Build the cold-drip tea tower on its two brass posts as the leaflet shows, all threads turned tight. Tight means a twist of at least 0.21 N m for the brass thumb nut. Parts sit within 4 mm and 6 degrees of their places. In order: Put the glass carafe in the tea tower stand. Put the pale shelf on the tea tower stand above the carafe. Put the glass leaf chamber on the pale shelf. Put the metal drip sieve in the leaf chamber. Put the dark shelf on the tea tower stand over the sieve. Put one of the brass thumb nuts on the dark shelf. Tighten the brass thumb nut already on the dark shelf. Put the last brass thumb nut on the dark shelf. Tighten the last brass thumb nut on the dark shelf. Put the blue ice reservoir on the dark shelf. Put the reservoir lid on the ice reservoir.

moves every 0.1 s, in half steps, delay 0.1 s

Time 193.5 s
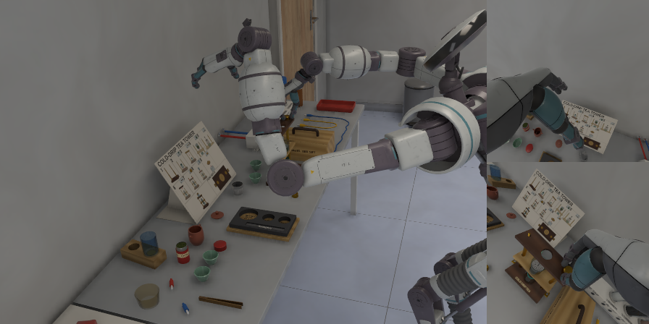C528 R526726783501600500403501523017t522539653i534574655m509579654e664684801 L461646687487578562598500521119t521514652i530370654m506370654e514703604

R499496502502544501500t502524492
hold
R502496501500502500500
hold
hold
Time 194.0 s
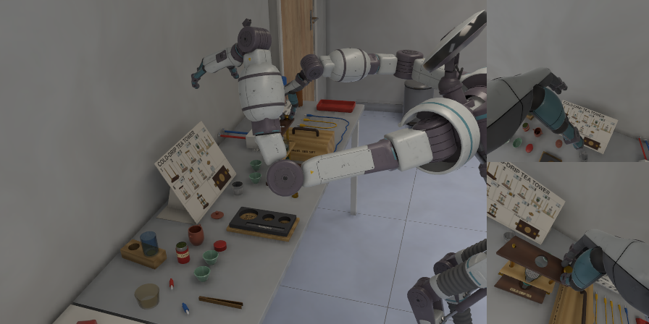C528 R526726783500600500409500542016t523539653i534573654m508578654e662685800 L461646687487578562598500520119t521514652i530370654m506370654e514703604

R499496502501536498500
R499496502501574498500
R499496502501596498500
R498498504502592501500e430482465
R501496503503560499500
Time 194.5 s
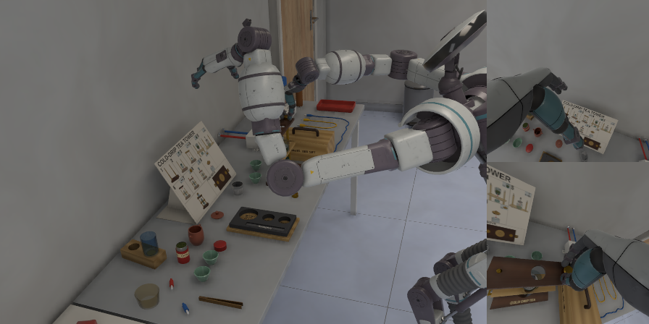C528 R525726784500600499447501585016t522539653i534573654m508578654e651683795 L461646687487578562598500521119t521514652i530370654m506370654e514703604

R501496503503524499500
hold
hold
R501498503500536500500
R501498503500574500500e437494459
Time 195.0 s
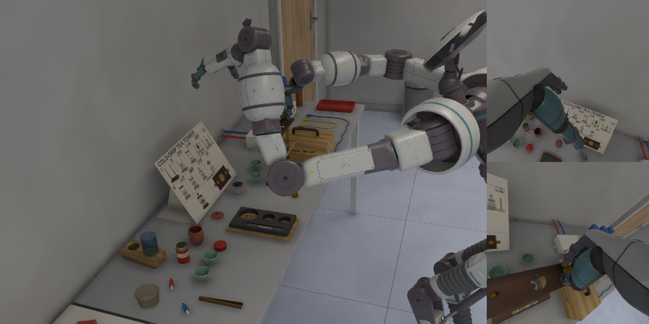C528 R525726784500600499463501593016t523539653i534573654m508578654e646682792 L461646687487578562598500521119t521514652i530370654m506370654e514703604

R501498503501596498500t500525491m500489495e416472443
R501498503502592496500t499522492i498490496m500490495e424444440
R504498502503560499500t500523492i498489496m500489495e451450459
R504496502503524499500t502524491m500487495
hold
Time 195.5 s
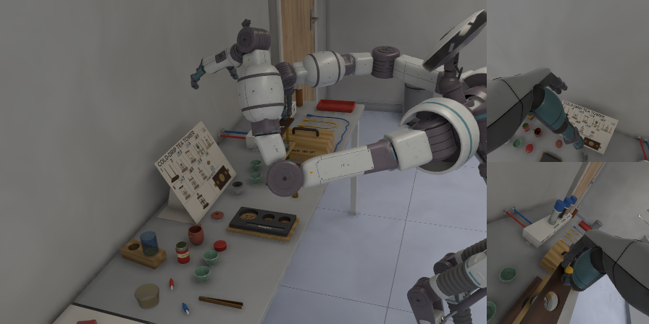C528 R525726784500600500523501597016t520539652i534571654m509580654e632674781 L460647687488578562598499521119t521514652i530370654m506370654e514703604

Rt504524492
R506498501500506500500
R506500501498536499500e473472474
R505500503499572497500e446450441
R505498503501592498500e427444421
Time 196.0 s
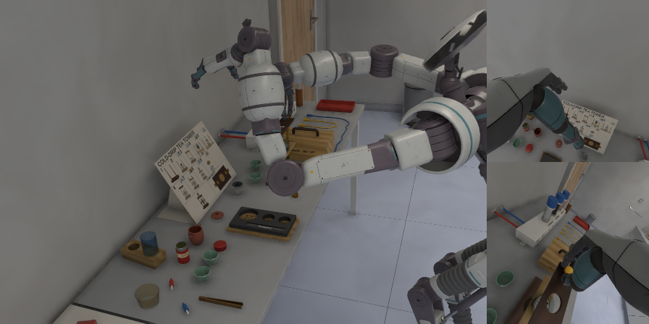C528 R525726784499600499545501589016t520539652i534571654m509579654e626669775 L461646687487578562598500521119t521514652i530370654m506370654e514703604

R506500501501592498500e432458419 Le500500500
R506498501501560498500
Rt509525492i498493498m499486494
Rt510526492i498492498m499482493
hold
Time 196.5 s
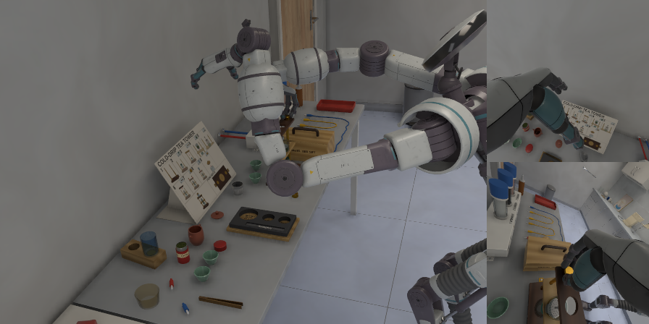C528 R525725785500600500579500562011t522541652i534568653m509577654e617663764 L461647687488578562598500520119t521514652i530370654m506370654e514703604

R506508496500504500500t504523492i498494498m499487495e497496496
R503514499498524499500t500516494i499498499m498490495e483488474 Le500498500
R503514499498544499500t499512496i500501500m499492496e466484451
R505514498499556497500t500507498i500503501m499494497e452490433
R504514497499556497500t501503500i501506502m500496499e455498428
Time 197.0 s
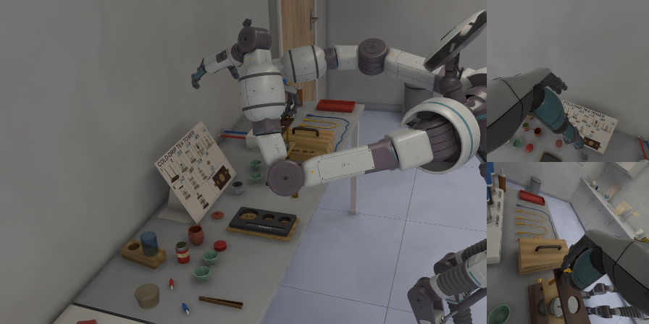C528 R526724785499600500592501540009t522541652i533566653m509576654e611660756 L461647687488578562598499520119t521514652i530370654m506370654e514704604

R502512496498536499500t500502500i500503501m500498500e469500452
R501512498m500499500
Ri500498499
hold
Rt500503499i500499500
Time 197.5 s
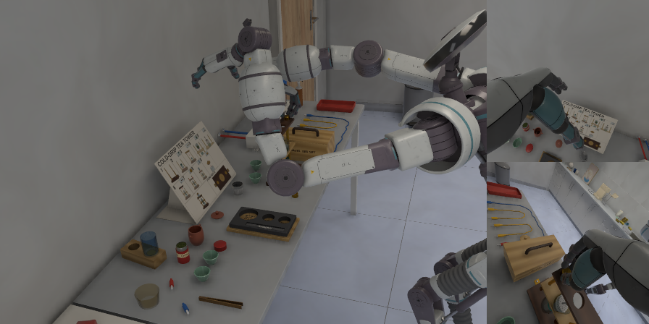C528 R526724785499600500597501524012t522539653i534569653m509575654e608659750 L461646687487578562598500520119t521514652i530370654m506370654e514703604

R500510500t500501500i500501500
R500508500498494499500t500499500m500501500
R500508500498490499500i500501500
R499508497498486499500t500499500i500502500m500502500e511500514
R499508497498470499500t500499500m500502500e521494530
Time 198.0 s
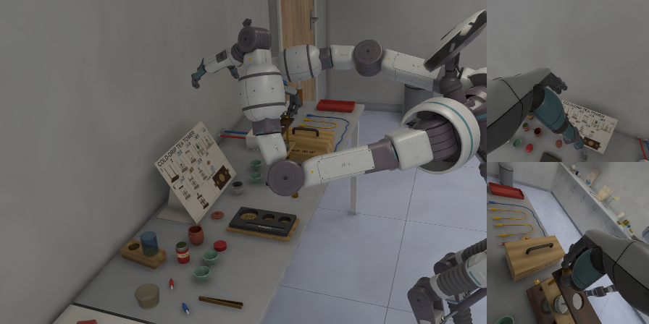C528 R526724785500600500596500529015t522538653i534570654m509576654e608659751 L461646687487578562598500520119t521514652i530370654m506370654e514703604

R499508497498450499500t500497500i500504500m500504500e539484547
R498506499497420501500t499493500i500510501m500507501e562480576
R497506496497398501500t499490500i500514501m500508501e576476587
R499502497499384502500t499491500i500511501
R500502496499382502500t500497500
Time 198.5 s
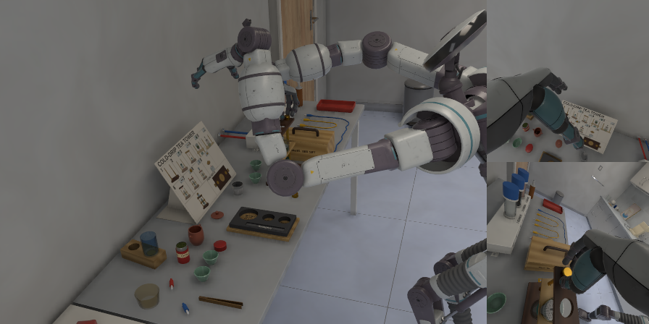C528 R526725785501600500556500583036t521528653i534584654m509585655e623653767 L461646687488578562598500520119t521514652i530370654m506370654e514703604

R500502496497382501500t500502500
R499502493497382501500
R501502494496382503500e610494581
R503504495496382503500e608504576
R503502495496384503500
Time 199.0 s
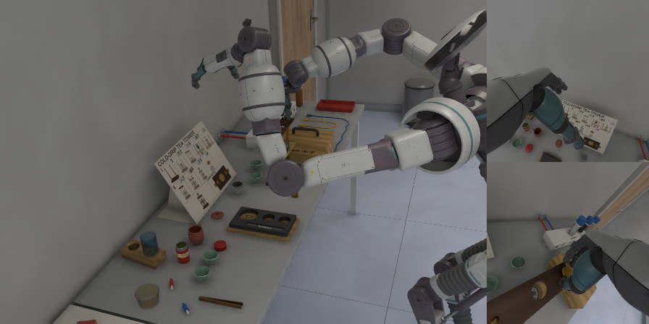C528 R526725784502600501459500591035t522530653i534585655m509586655e647648786 L461646687488578562598499520119t521514652i530370654m506370654e514703604

R503500495496390503500e593532562
R504502495496400503500
R502500496496412503500e557540538
R502502496496418503500
R500500496496422503500
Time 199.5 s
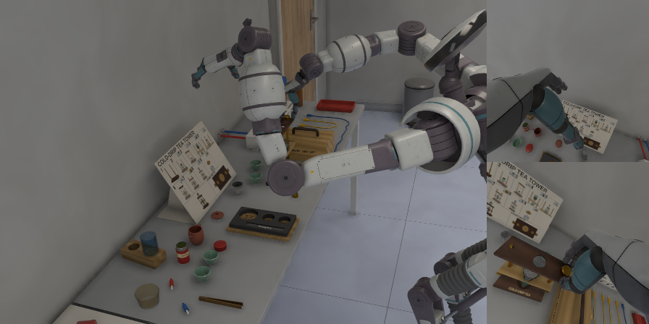C528 R526725784502600501405501532035t522530653i534585655m509586655e663657797 L461646687487578562598500520119t521514652i530370654m506370654e514703604

R501502498498424504500e517554519
R501500498498426504500
R501500498499424502500e490600511
R500502500497422501500e472628502
R499504502497420501500e451626488
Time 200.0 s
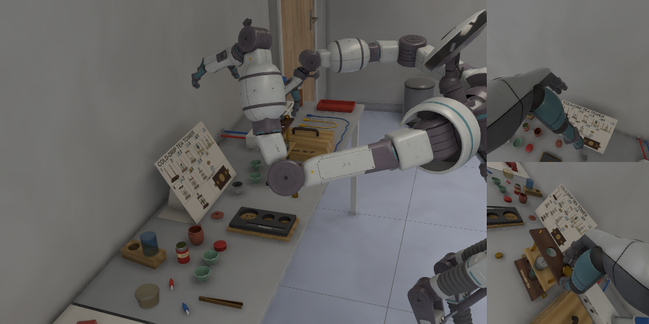C528 R527725783501600501405501468035t521530653i534585655m509586655e662677800 L461646687487578562598500521119t521514652i530370654m506370654e514703604

R499500502499440502500e459588483
R499504497499470502500
hold
R501498498
Ri500499500m500499500
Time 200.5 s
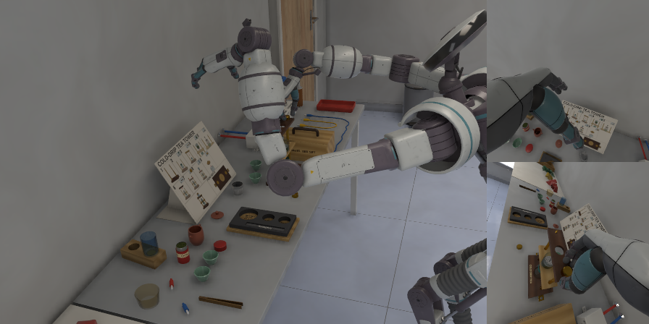C528 R527725784500600500417500444035t521530653i534585655m509586655e657688798 L461646687487578562598500520119t521514652i530370654m506370654e514703604

R499504502t500504500i500496500m500495500
R497508501500502500500i500495500
R497506501500504500500t500504500i500495500m500495500
R500502500500506500500t500504500i500495500m500494500
R502500501500506500500i500495500
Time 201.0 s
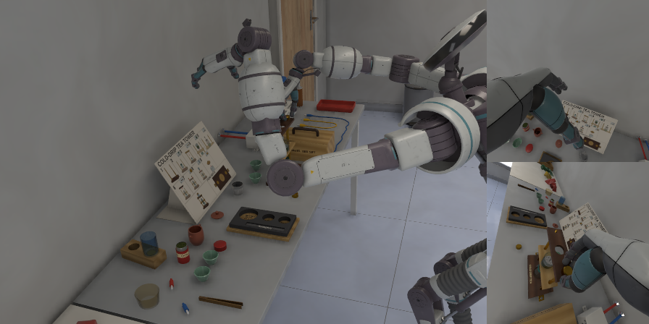C528 R527726784500600500416500446025t522534653i534579655m509580655e657689798 L461646687487578562598500520119t521514652i530370654m506370654e514703604

R500500500500506500500t500503500i500495500m500499500
R500500500500508500500t500504500i500494500
R501500498500512500500t500501500i500499500m500497499
R503500499500518500500t501511497i499495498m500492497
R500500500500524500500t502518494i498491496m499488495
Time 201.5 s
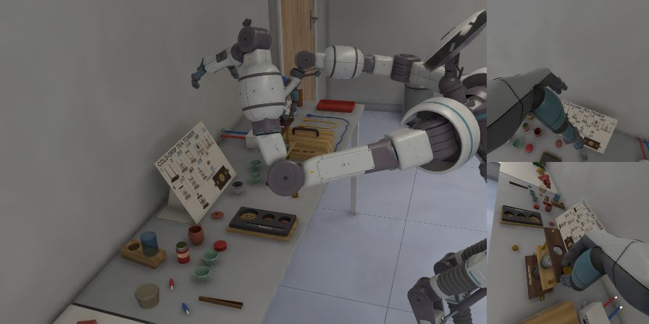C528 R527726784500600500411500454020t521537653i534576655m509579655e659688799 L461646687487578562598500520119t521514652i530370654m506370654e514703604

R500500500500530500500t502521493i498490496m499487495e518482509
R500500500500536500500t503522493i498489496m499486494
R500498500500528500500t505525492i498489496m499485494
Rm499484493
hold
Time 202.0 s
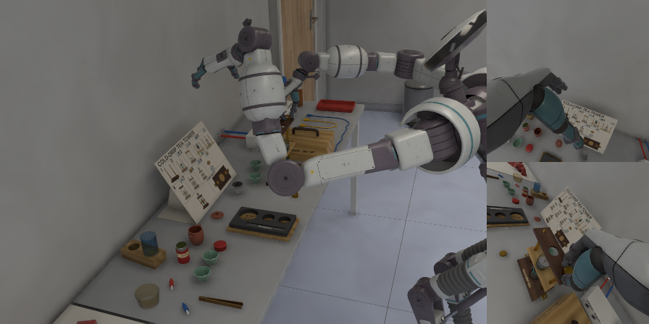C528 R527726783501600500403501475017t519539652i534573654m509579655e663685800 L461646687487578562598500520119t521514652i530370654m506370654e514703604

hold
R500500500500526500500
R499502502500548500500
R499502502501540503500t508525491e515476505
hold
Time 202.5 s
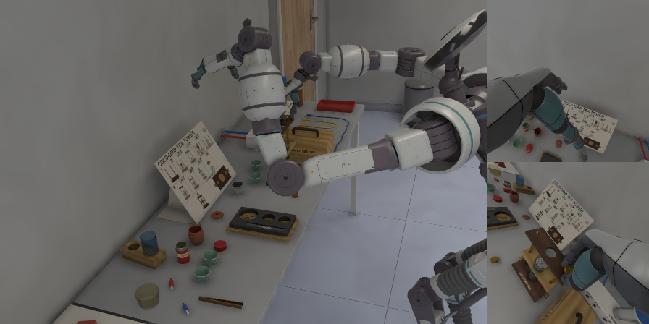C528 R526726783501600500400501496015t519539652i533571653m509580655e664681801 L461646687487578562598500521119t521514652i530370654m506370654e514703604

Ri499494498m499482493
hold
R499504506500506500500
R499504506501526498500
R497504505501546498500
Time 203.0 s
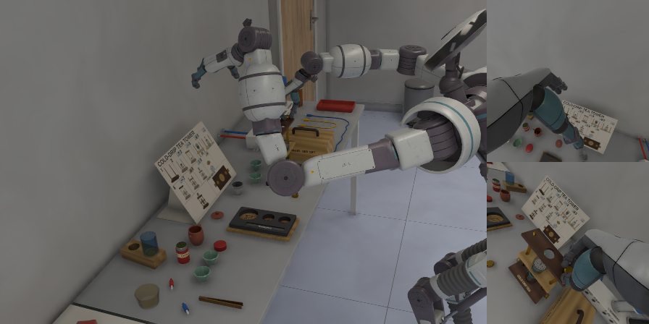C528 R526726783500600500400500504015t521540652i534571653m509580656e665680801 L461646687487578562598500521119t521514652i530370654m506370654e514703604

R497504505500538500500t505523492m499481491
hold
Ri499495498m498478490
hold
Rt500515495i499497499m499484493
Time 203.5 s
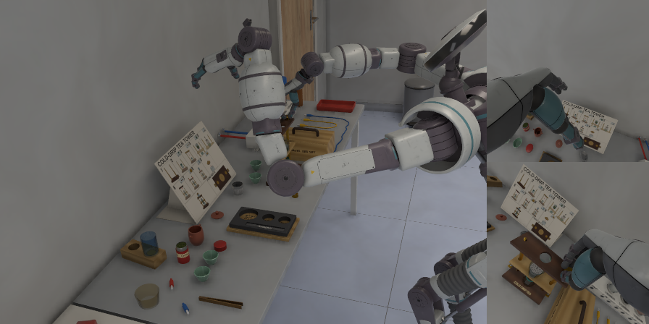C528 R526725783500600500402500520005t527546651i533566652m508577654e664678801 L461646687487578562598500521119t521514652i530370654m506370654e514703604

R502512505501502498500t498503499i500501500m501497499
R504510506t498498500i500502500m501503501
R504508506501498498500t498497500i500502500m501504501
R501508507501494498500i500502501
R501508507501490498500t498497501i500502501m501502501
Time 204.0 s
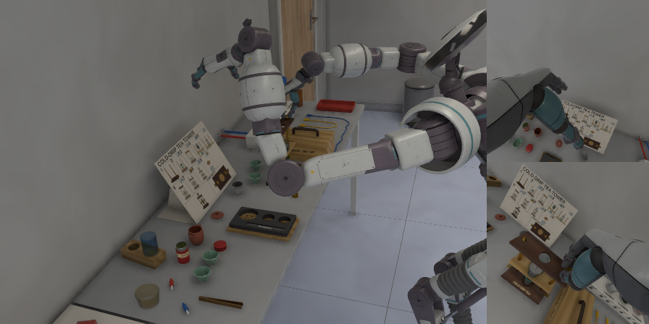C528 R526725783500600500402500519011t527543651i533569652m509581655e665678801 L461646687487578562598500520119t521514652i530370654m506370654e514703604

R502506505500486500500t498496500i500504500m500504500
R502506505500470500500t497490501i501512501m500506499e505510503
R502506505500452500500t495486502i501517502
R500506504501440498500t496490502i500518502m500502499
R500504500498432499500t498496501i499510501
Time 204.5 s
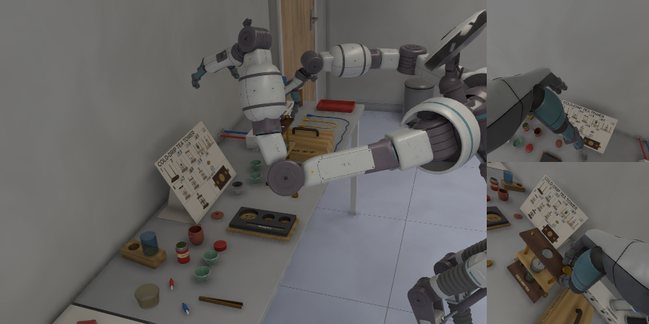C528 R527726784500600501401500488035t522530653i534585654m510587654e665682801 L461646687487578562598500520119t521514652i530370654m506370654e514703604

R500500500498430499500i500501501
R500500500500434500500t500501500i500497500e461526484
R500500500500458500500
R498500499498482499500i500498500
hold
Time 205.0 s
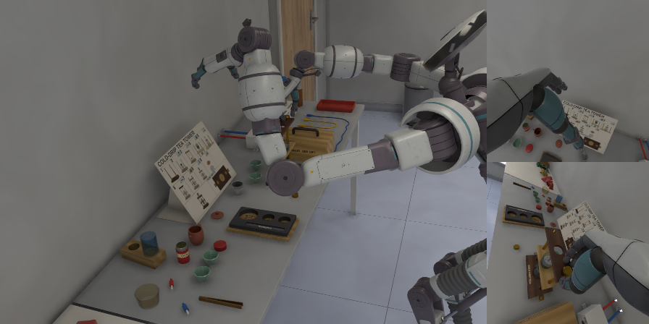C528 R527726784500600500415500447035t522530653i534586654m510586654e658688798 L461646687487578562598500521119t521514652i530370654m506370654e514703604

hold
Rm499499500
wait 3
R502502501
hold
R500502500
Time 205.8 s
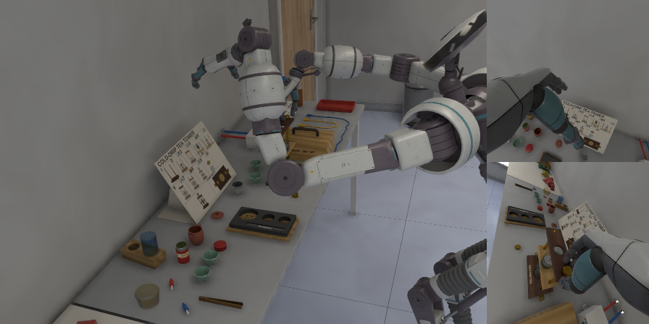C528 R527726784500600500415500447035t522530653i534586655m509585654e658688798 L461646687487578562598500520119t521514652i530370654m506370654e514703604

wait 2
R499504502502502501500t499502500i500496500m500497500
R499506502t499504500i500495500m500496500
R501506503500504500500i500495500m500495500
R500502500500504500500t500504500i500495500m500495500
R500502500500506500500t500503500i500494500m500495500
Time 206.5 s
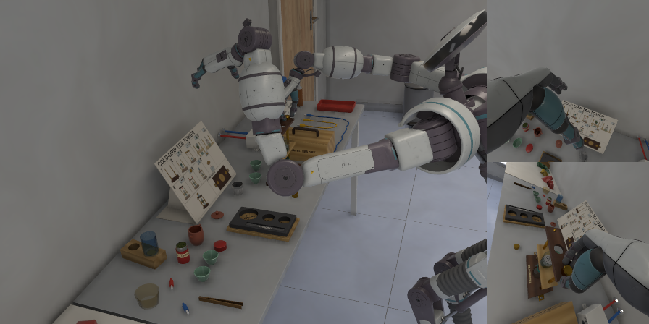C528 R527727784500600500414500449027t521534653i534581655m509581654e658688798 L461646687487578562598500520119t521514652i530370654m506370654e514703604

R500502500500506500500t500503500i500494500m500495500
R502502501500508500500t500503500i500494500m500499500
R502502501501510498500t500499500i500498499
R502502501501516498500t501509498i499494498m500495498
R502502501500522500500t502520494i498490496m500489495
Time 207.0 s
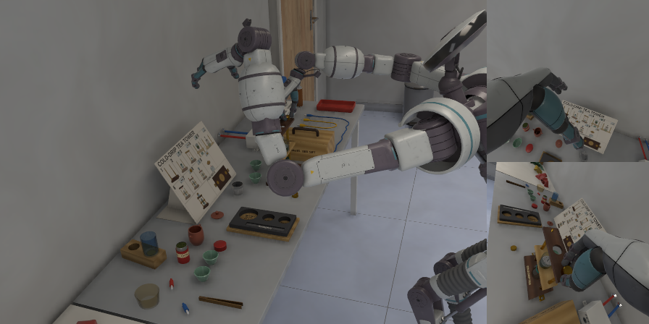C528 R526727784500600500411501455021t521535653i534576655m509579655e659687799 L461646687487578562598500520119t521514652i530370654m506370654e514703604

R502502501500530500500t503527491i497487495m499486494e524482509
R502500501500534500500
R500500500500524500500i498487496m499485494
Rt507525492i498488496
hold
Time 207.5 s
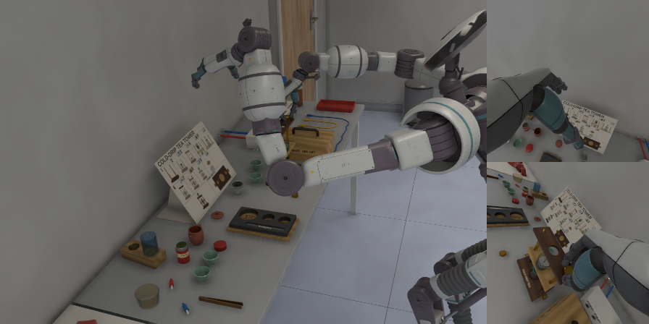C528 R526727784500600500403500475017t518538652i534573654m509578654e663684800 L461646687487578562598500520119t521514652i530370654m506370654e514703604

R501500503
R501500503500506500500
R501500503500524500500
R499500502500542500500
R499500502500536500500t509526491e510474502
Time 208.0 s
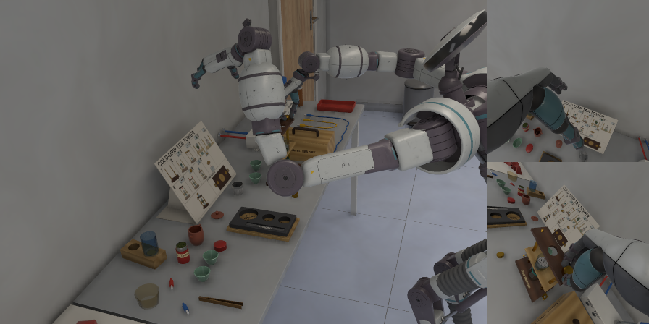C528 R526727784500600500401500485017t517538652i534573654m509578655e664682801 L461646687487578562598500521119t521514652i530370654m506370654e514703604

hold
R500500504
hold
R500500504500506500500
R500500504500526500500
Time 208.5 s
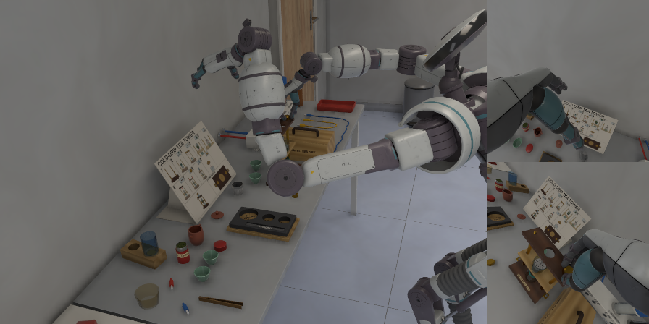C528 R526727783500600500400500496016t520538652i534572654m509579655e665680801 L461646687487578562598500521119t521514652i530370654m506370654e514703604

R500500504501542498500
R500500504501536498500t509526491i498491497m499483493
hold
hold
hold
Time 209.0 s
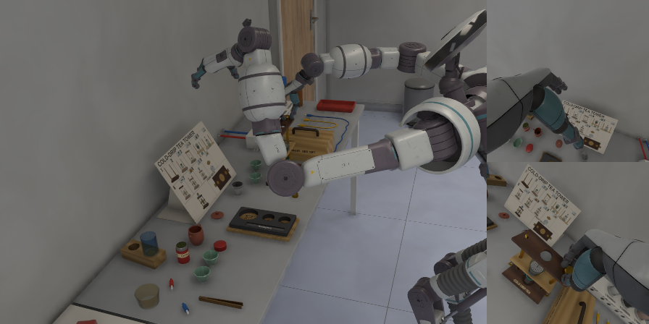C528 R526727783500600501401500516015t520539652i534570653m510579655e665677801 L461646687487578562598500521119t521514652i530370654m506370654e514703604

R501498507t505513497i499497499m499491497 L496512480504500502500e506512459
Rt499500500i499500500m500499500 L490528455510500502500
Rt500499500i500501500m500501500 L484540431514498504500
L483546423516498503500
R501486507t501500500i500501500m500500499 L483546423516500503500e535574430
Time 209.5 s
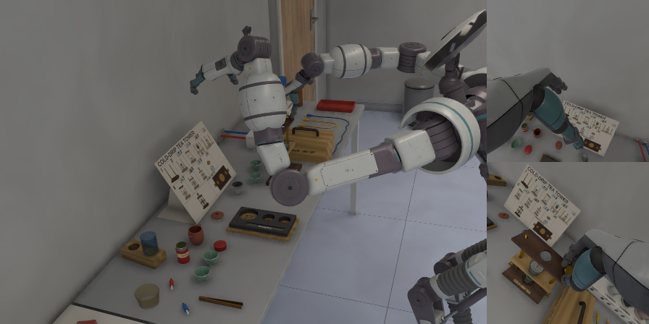C528 R526726783501600500401500517019t519537653i534572654m510581655e665678801 L459652677485573567598500521119t521514652i530370654m506370654e518712588

R502466505t500499500m500501500e501476498 L482548421518500504500e538592463
R505444498500498500500t500495499i499504499m500504499e503468499 L483550414518500504500e542598471
R518428475500488500500t501492500i499512500m499507500e513466502 L484548404516498503500e544588468
R532424451500480500500t502492501i500514501m499507500e522468504 L488540395516498503500
R545436428500474500500m499504500e528476507 L497530390518498504500
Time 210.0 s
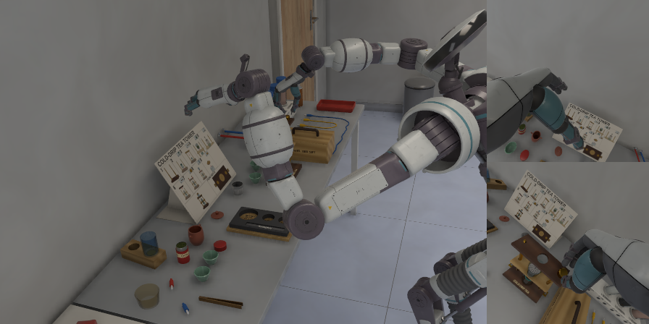C528 R529715781500600501401500512032t520531652i534581654m509586655e667671801 L455663656482561577598501522119t521514652i530370654m506370654e529735579

R549464415498474499500m500501500e523490507 L504522393518498504500
R549502406499476497500e519504507 L507518415514498502500
R543526405499478497500e513512506 L502512444509500500500
R537548407498482499500e511516505 L499508473504500500500
R534558410498486499500
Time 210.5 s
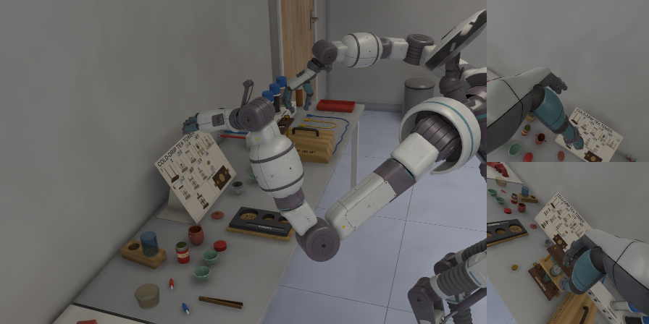C528 R540712759500600501400500492040t521527653i534587655m509589655e672671803 L455667634480550585597500523119t521514652i530370654m506370654e536747578

R530562413498488499500
R530580417497490496500
R522580422498492499500e486534498
R512584428498492499500e481538498
R501590436500490500500e472544493
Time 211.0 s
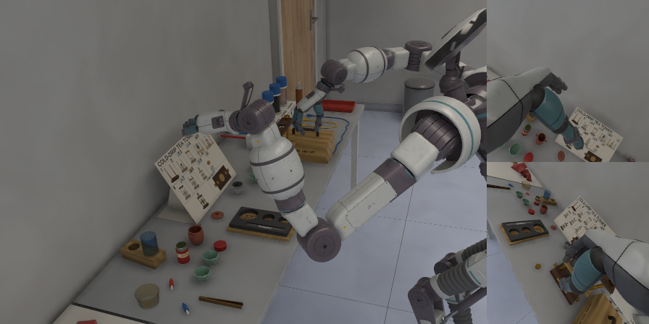C528 R547730738500600501401500483040t521527653i534588655m509588655e670679803 L455667634480549585597500523119t521514652i530370654m506370654e536747578

R490596447500490500500e469554492
R474594461499490502500e463552485
R464602478498492499500e458562480
R449596496500494500500e457558478
R441594508500494500500e457554478
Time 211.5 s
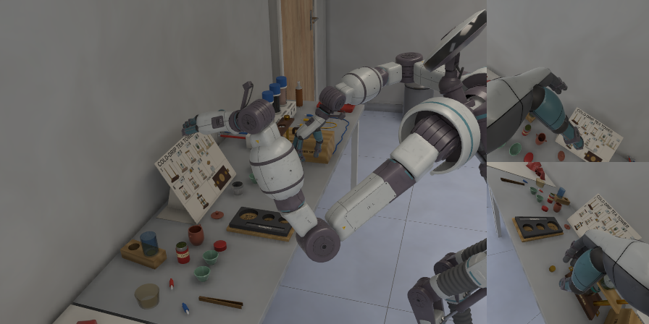C528 R541754728501600500403501475040t521527653i534588655m509588655e660693798 L455667634480549585597500523119t521514652i530370654m506370654e536747578

R433584519499494502500e460546477
R436574527499496502500e462538478
R447554528
R464536520501498503500
R481514511
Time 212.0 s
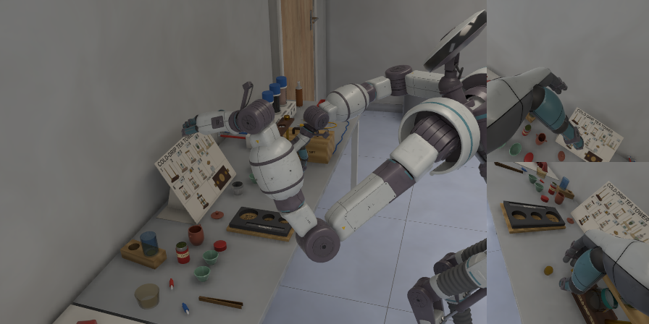C528 R527773732501600500404501472040t521527653i534588655m509588655e651702793 L455668634480549585597500523119t521514652i530370654m506370654e536747578

hold
hold
hold
hold
R504518482
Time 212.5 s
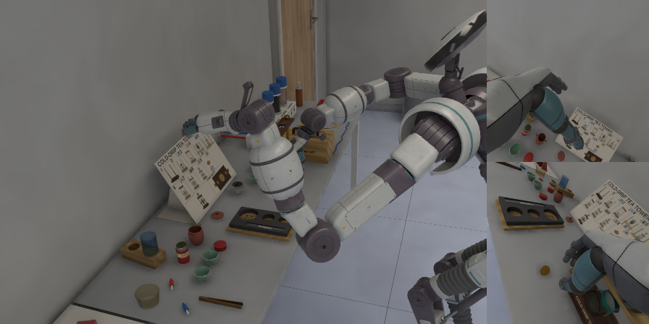C528 R525774733500600500404500471040t521527653i534588655m509588655e651703793 L455667634480549585597500523119t521514652i530370654m506370654e536747578

R508538464
R512554451
R511552454
R509548467e494524490
R504538482
